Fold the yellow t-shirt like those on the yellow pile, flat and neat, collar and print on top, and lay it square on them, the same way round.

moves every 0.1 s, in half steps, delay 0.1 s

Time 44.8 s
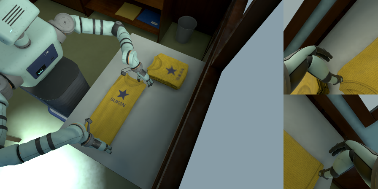C565 R455710277500600500588500452056t513505604i518574605m503574605e365653262 L507710370500600500412500548056t513495604i518426605m503426605e464681452

hold
hold
hold
B500502498
B498509492
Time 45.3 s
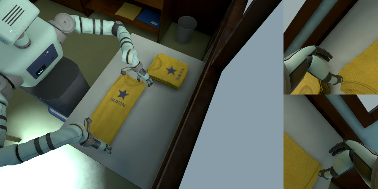C565 R455709277500600500588501452056t513505604i518574605m503574605e365653262 L507709370500600500412500548056t513495604i518426605m503426605e464680452

B496518483
B494528473
R501494508 B492537465
B491545458
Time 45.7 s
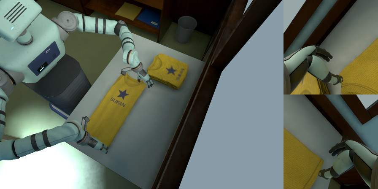C565 R449709279500600501584501446056t513505604i518574605m503574605e360652268 L507709369500600500415500553056t513495604i518426605m503426605e469680453

B490552452
B489558446
B489562442
B488565440
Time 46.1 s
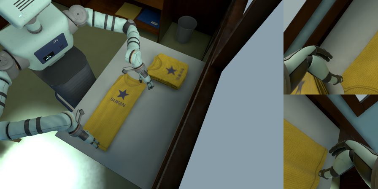C565 R438709287500600501575501434056t513505604i518574605m503574605e348653288 L509709366500600500424500565056t513495604i518426605m503426605e483680455

B488567439
B488566439
B489564440
B489561444
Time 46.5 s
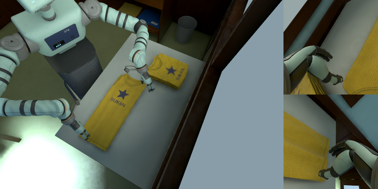C565 R426709299500600500562500421056t513505604i518574605m503574605e338653316 L510709364500600500438500578056t513495604i518426605m503426605e501680455

B489556448
B490549454
B492542461
B493534468
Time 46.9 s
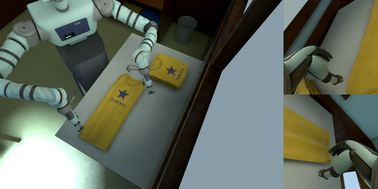C565 R418709309500600500549500413056t513505604i518574605m503574605e333653341 L511709361500600500450500587056t513495604i518426605m503426605e516680453

B495525476
B497515486
hold
hold
